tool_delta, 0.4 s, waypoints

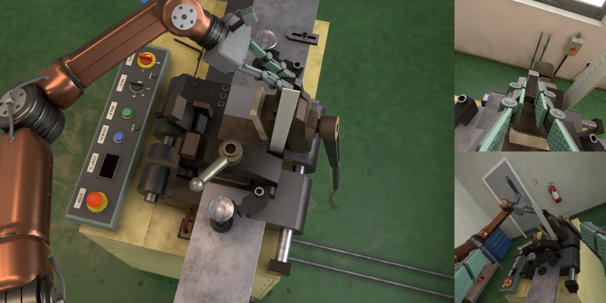R 222 725 -155, -18 7 98, 94 30 15, 138. L 116 878 499, 78 60 -19, -23 0 -97, 16. Camera 2067, 0 93 36, 100 0 0

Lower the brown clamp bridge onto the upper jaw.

R500501499 L462501482500497500485
